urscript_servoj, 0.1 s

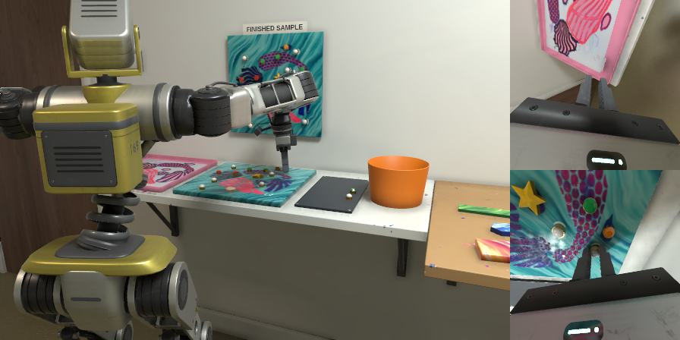R joints 99 45 -118 65 -79 75 -73, 544 -379 33, 0 -9 -100, 100 1 0, 16. L joints 116 80 -117 126 -104 56 -59, 445 282 131, 54 -20 -82, -77 28 -57, 14. Torso joints 340. Base. Camera -869 -394 416, 96 8 -27, 8 -100 -2
servoj([1.7287, 0.7820, -2.0667, 1.1342, -1.3852, 1.3006, -1.2750]) # right
rq_move(217) # right
servoj([2.0307, 1.3992, -2.0335, 2.2060, -1.8129, 0.9745, -1.0297]) # left
rq_move(222) # left
set_torso([0.340])
set_base([0.000, 0.000, 0.0000])

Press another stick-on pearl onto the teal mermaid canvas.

servoj([1.7121, 0.7779, -2.0658, 1.1239, -1.3863, 1.2866, -1.2794]) # right
rq_move(254) # right
servoj([2.0299, 1.3953, -2.0339, 2.2037, -1.8131, 0.9740, -1.0281]) # left
set_base([0.000, 0.000, 0.0002])
